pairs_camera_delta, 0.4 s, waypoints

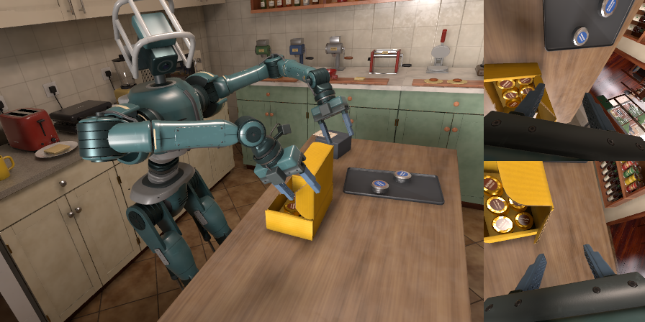R 148 73 773, 64 66 39, 71 -30 -64, 66. L 324 -82 1049, 32 94 -9, 72 -30 -62, 68. Base. Camera 1512, -10 -89 -45

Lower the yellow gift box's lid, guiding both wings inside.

R: position x=+22 y=+7 z=+9 rotation rx=-16.2 ry=-16.5 rz=-4.3 grip=+2 | L: position x=+9 y=+20 z=-13 rotation rx=+12.4 ry=+20.0 rz=-2.1
